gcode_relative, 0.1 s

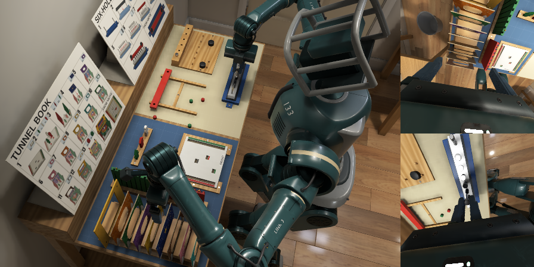R 305 -268 920, 0 1 -100, -100 1 0, 12. L 384 372 1084, -1 0 -100, 0 -100 0, 110. Base. Camera 223 770 2067, 11 -53 -84, -97 -26 4

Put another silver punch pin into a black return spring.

T1 G91 G1 X-0.1 Y0.1 Z-0.7 A0.0 B0.0 C0.0 S0.2
